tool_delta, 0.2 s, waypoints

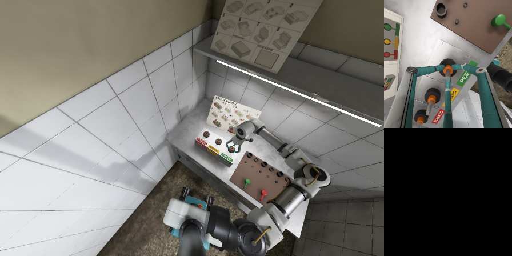R 310 936 400, 0 100 0, -63 0 -77, 20, tips 0 -16 199, 14 8 199, -14 8 199. Base. Camera 1095, 0 85 53, 100 0 0

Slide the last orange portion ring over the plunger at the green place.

R500500498501500500501t500499500i501500500m499501500 B500500500
